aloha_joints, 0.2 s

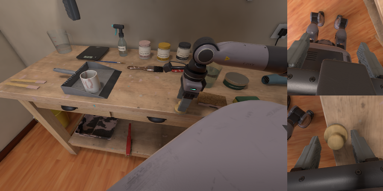R joints 90 91 -88 131 -88 86 -5, 312 -368 51, 7 6 -100, 71 -71 0, 58. L joints 154 -7 -117 61 -20 101 -122, 340 -34 374, 0 0 -100, 0 -100 0, 94. Torso joints 350. Camera 126 -49 400, 59 -43 -68, -59 -81 0
[2.694, -0.115, -2.036, 1.061, -0.353, 1.758, -2.133, 1.00, 1.572, 1.592, -1.537, 2.282, -1.541, 1.506, -0.093, 0.62, 0.350]

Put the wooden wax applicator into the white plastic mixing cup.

[2.694, -0.115, -2.035, 1.061, -0.353, 1.759, -2.132, 1.00, 1.572, 1.592, -1.537, 2.282, -1.540, 1.506, -0.093, 0.47, 0.350]
